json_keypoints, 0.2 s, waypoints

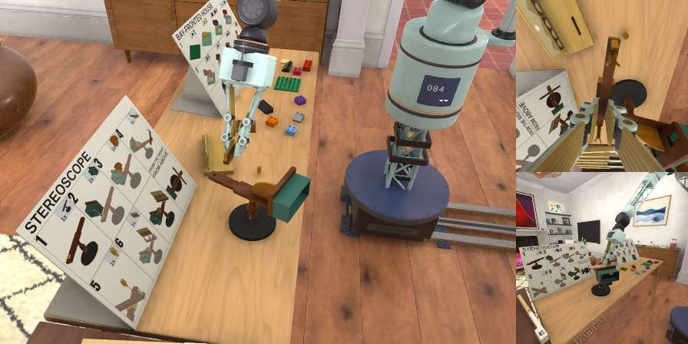R 725 -644 161, 48 -9 -87, 22 98 2, 13. Camera 1550 -472 822, -74 -10 -66, -15 99 2
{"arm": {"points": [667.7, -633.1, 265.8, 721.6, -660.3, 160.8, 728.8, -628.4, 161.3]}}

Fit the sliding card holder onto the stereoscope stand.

{"arm": {"points": [697.0, -665.1, 272.4, 751.1, -694.9, 169.1, 757.9, -675.9, 169.1]}}
